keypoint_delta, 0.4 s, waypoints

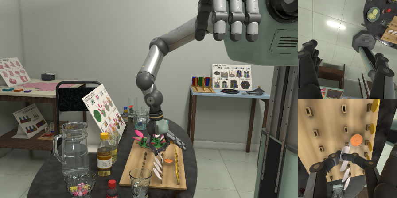R 65 458 1018, 16 99 -1, 98 -16 -8, 0, tips 0 -19 145, 23 101 130, 0 -5 134, -23 103 129. L 106 -19 426, 0 100 0, -13 0 99, 126, tips 0 76 145, 23 -74 147, 0 -74 147, -23 -74 147. Base. Camera 530, 1 22 98, 100 -3 0

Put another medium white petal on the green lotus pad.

R492465546498501501497501494t500507498i500501499m500494496r500500500 L500500500500500499500500499 B500500500
